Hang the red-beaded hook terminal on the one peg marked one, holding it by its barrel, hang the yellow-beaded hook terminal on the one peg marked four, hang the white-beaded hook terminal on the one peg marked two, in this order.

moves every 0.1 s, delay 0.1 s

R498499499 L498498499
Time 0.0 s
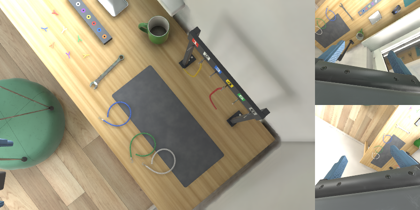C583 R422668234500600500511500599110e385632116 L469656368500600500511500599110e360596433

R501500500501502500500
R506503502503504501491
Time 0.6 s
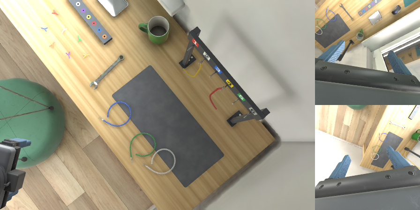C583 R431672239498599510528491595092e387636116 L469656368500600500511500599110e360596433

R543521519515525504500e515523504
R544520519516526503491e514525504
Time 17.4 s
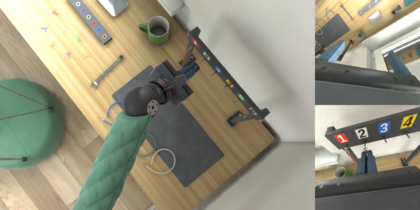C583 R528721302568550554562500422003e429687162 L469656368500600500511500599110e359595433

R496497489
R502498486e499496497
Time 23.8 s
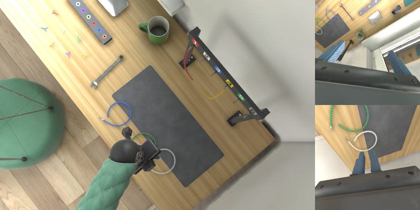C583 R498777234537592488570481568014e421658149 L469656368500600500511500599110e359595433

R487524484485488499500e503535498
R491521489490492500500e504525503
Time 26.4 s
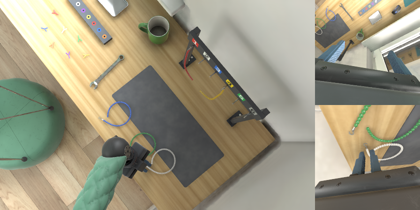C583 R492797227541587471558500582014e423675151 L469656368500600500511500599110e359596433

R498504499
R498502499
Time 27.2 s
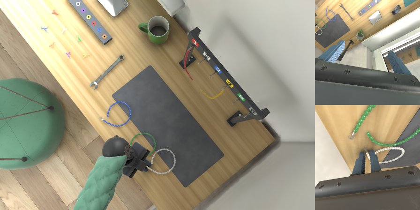C583 R492799227541586471558500582014e424676151 L469656368500600500511500599110e359595433

hold
hold
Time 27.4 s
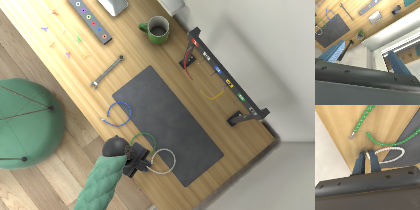C583 R492799227541586471558500582014e424676151 L469656368500600500511500599110e359595433

hold
R499500499500500500496
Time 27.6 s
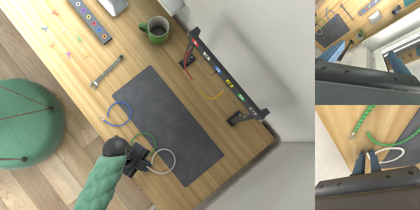C583 R492799227541586471558500582014e424676151 L469656368500600500511500599110e359595433

hold
hold
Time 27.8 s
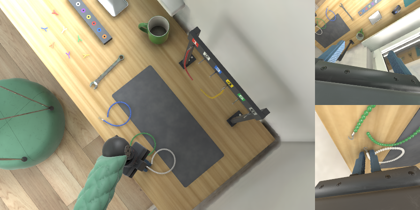C583 R492799227541586471558500582010e424676151 L469656368500600500511500599110e359596433

R499499499500500500497
hold
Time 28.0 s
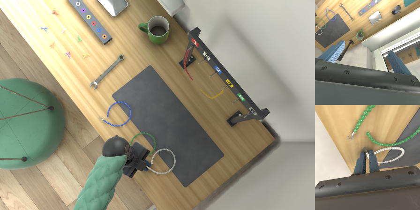C583 R492799227541586471558500582003e424676151 L469656368500600500511500599110e359596433

R499499499500500500497
hold
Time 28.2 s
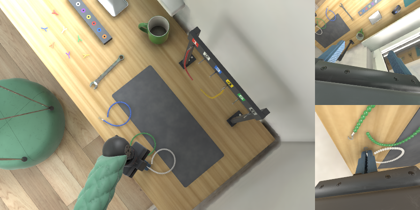C583 R492799227541586471558500582003e424676151 L469656368500600500511500599110e359595433

hold
R498499499500500500506
hold
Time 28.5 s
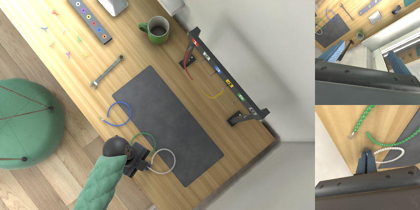C583 R492799227541586471558500582002e424676151 L469656368500600500511500599110e359595433

R499499499
hold
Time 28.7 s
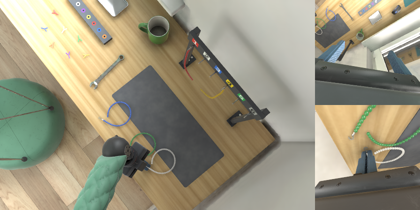C583 R492799227541586471558500582003e424676151 L469656368500600500511500599110e359595433

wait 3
R499497499
R499493499
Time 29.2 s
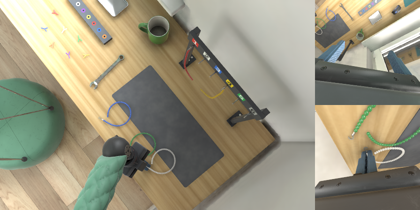C583 R492799227541586471558500582003e424676151 L469656368500600500511500599110e359596433

R499486500502501500500
R499481502503503500500
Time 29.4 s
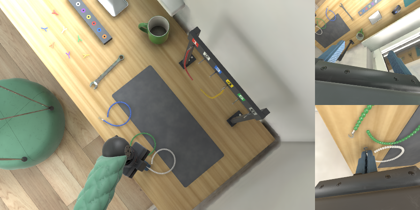C583 R492797227541586471558500582003e424676151 L469656368500600500511500599110e359596433

R500475504506505500500
R501472506509507500500
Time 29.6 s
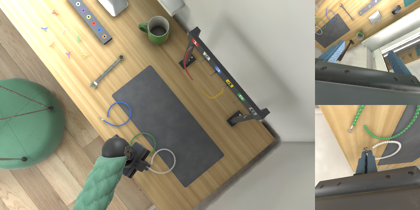C583 R492793228540587472560498580003e423674150 L469656368500600500511500599110e359596433

R502470507511509500500
R502469509513511500500
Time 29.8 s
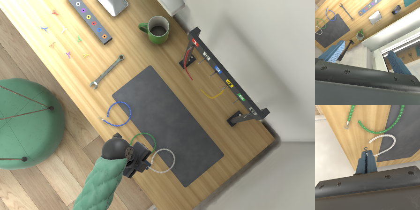C583 R492787229538589477565492576003e421672147 L469656368500600500511500599110e359596433

R502469510514511500500
R502469511515511500500e494496491
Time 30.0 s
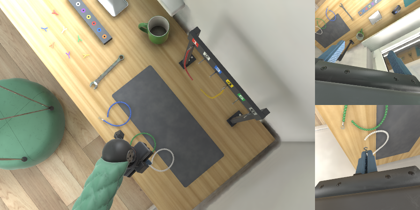C583 R493780232537591483571485569003e419670144 L469656368500600500511500599110e359596433

R502469511515511500500e494496491
R502468510514511501500
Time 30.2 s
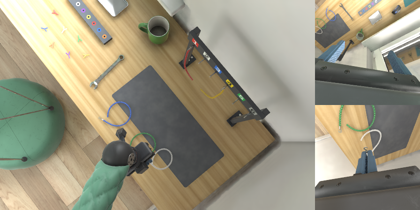C583 R494774234536593490576477560003e417669141 L469656368500600500511500599110e359596433

R502468511515511501500
R503468511515511500500
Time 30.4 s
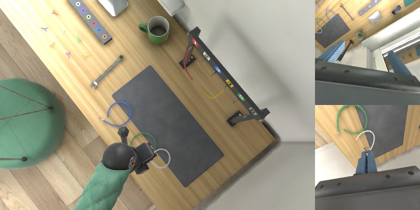C583 R494767237534594497581472551003e415668138 L469656368500600500511500599110e359595433

R503469510514511500500
R503469511514511500500
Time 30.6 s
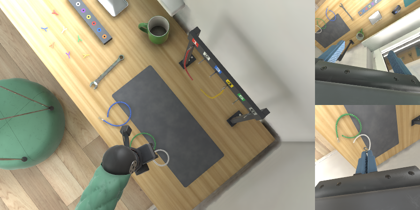C583 R495760239534594504585467541003e413668135 L469656368500600500511500599110e359595433

R503471513515512500500
R504475515515511500500
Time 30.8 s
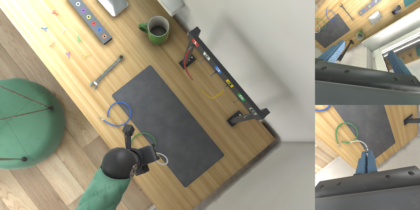C583 R496754242535593511588464529003e412668133 L469656368500600500511500599110e359595433

R506478517515511500500e502506502
R507481519514511500500
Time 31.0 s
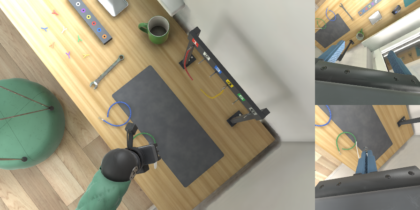C583 R498749245536591519591461517003e411669132 L469656368500600500511500599110e359595433

R507482521514511500500
R507483521515511500500
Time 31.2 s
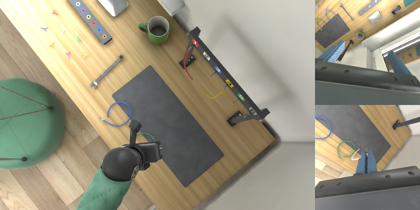C583 R499745250537589525592460505003e411669132 L469656368500600500511500599110e359595433

R508483521515511500500
R508483520515512500500
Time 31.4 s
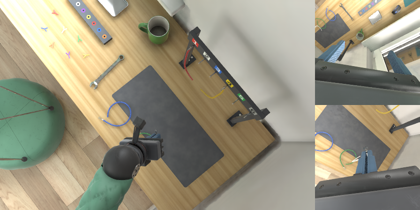C583 R501742255539586532592461493003e411671132 L469656368500600500511500599110e359595433

R508483520515512500500
R508483521515511500500e507510509
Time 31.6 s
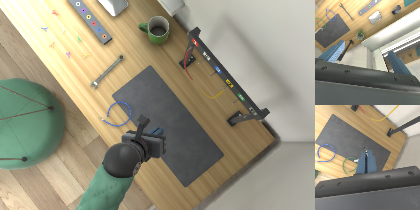C583 R503738260542583537591463480003e412673133 L469656368500600500511500599110e359595433

R508483521514511500500
R508482521515511500500
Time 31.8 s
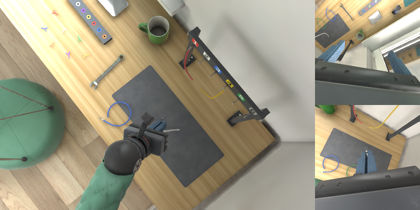C583 R506735264545578542588466468003e413675134 L469656368500600500511500599110e359595433

R507483520515511500500
R508483520514511500500
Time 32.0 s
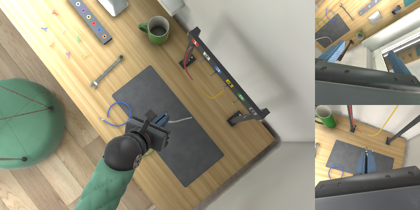C583 R508731269549574547585470457003e414677136 L469656368500600500511500599110e359596433

R509483522514511500500
R510485525515512500500
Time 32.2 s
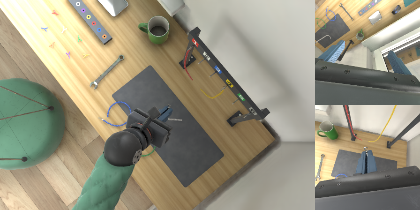C583 R510728274553569550582476448003e415680137 L469656368500600500511500599110e359595433

R513486529515512499500
R514488531514511499500e515522527
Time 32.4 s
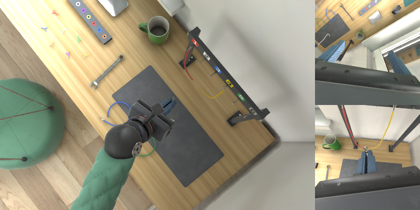C583 R512725280557563552576482438003e417684140 L469656368500600500511500599110e359595433

R515489533514511500500
R516490532513510500500
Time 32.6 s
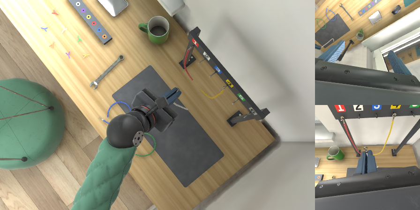C583 R516722287562558554571489430003e420688145 L469656368500600500511500599110e359595433

R515494527510508500500
R514495522507506499500
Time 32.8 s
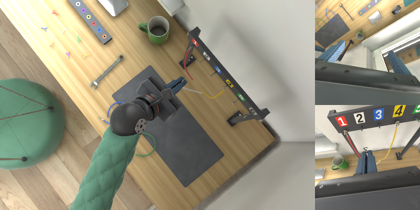C583 R520721294565553554566496425003e423694151 L469656368500600500511500599110e359595433

R512497516504503499500e510509524
R509499510e508501518
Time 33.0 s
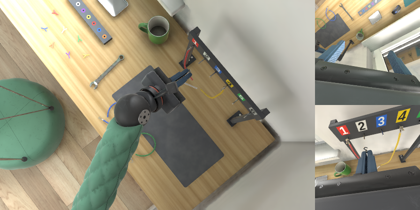C583 R523721299567551554563499422003e425698157 L469656368500600500511500599110e359595433

R506499505
R503499503
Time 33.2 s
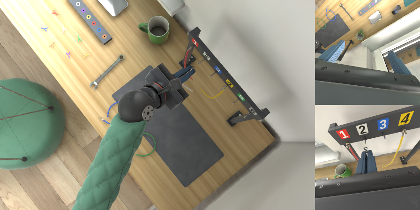C583 R525721301567550554563500422003e426698159 L469656368500600500511500599110e359595433

R501499501
hold
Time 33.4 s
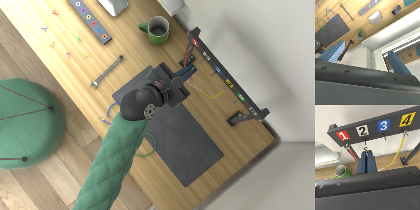C583 R526721301567550554563500422003e427698161 L469656368500600500511500599110e359595433

hold
R498498499
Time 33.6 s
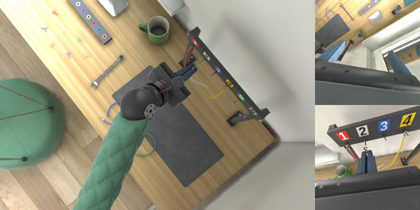C583 R526721302567550554563500422003e427698161 L469656368500600500511500599110e359595433

hold
hold
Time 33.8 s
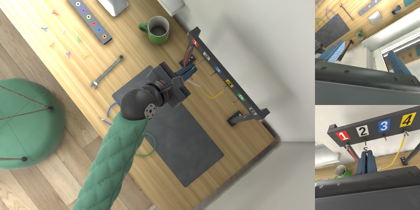C583 R526721302567550554563500422003e427698161 L469656368500600500511500599110e359595433

hold
R498497498
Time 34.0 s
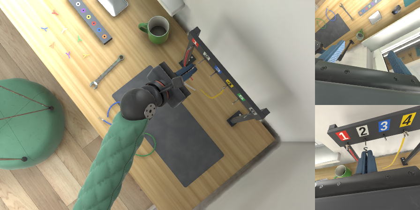C583 R526721301567550554563500422003e427698161 L469656368500600500511500599110e359595433

hold
R498498499
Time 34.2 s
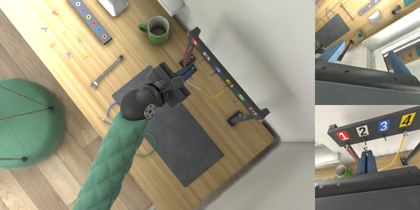C583 R526721301567550554563500422003e427698161 L469656368500600500511500599110e359595433

hold
hold
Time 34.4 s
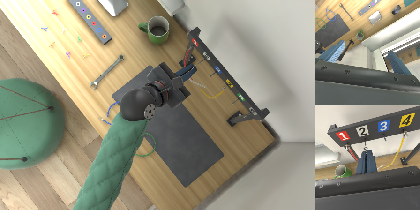C583 R526721301567550554563500422003e427698161 L469656368500600500511500599110e359595433

hold
hold
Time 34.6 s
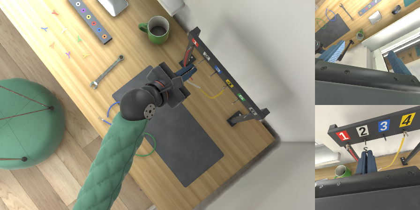C583 R526721301567550554563500422003e427698161 L469656368500600500511500599110e359595433

hold
R501499500
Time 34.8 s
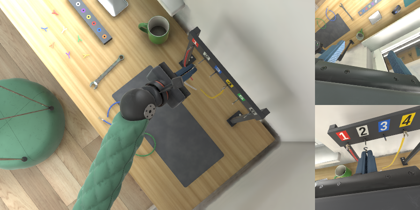C583 R526721301567550554563500422003e427698161 L469656368500600500511500599110e359595433

R503500501
R503500502
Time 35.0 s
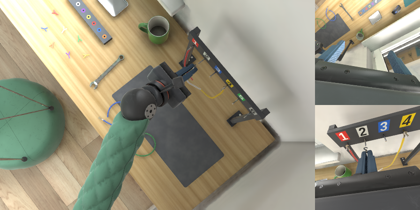C583 R527721302567550554563500422003e427698161 L469656368500600500511500599110e359595433

R502499501
R502498501
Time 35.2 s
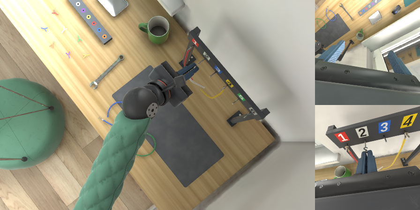C583 R528722302567550554563500422003e427698162 L469656368500600500511500599110e359595433

R502498502
R502499503
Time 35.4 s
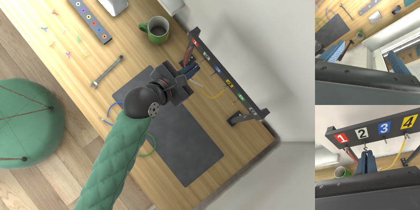C583 R529721303567550554563500422003e428698163 L469656368500600500511500599110e359595433

R503499503
R503499503
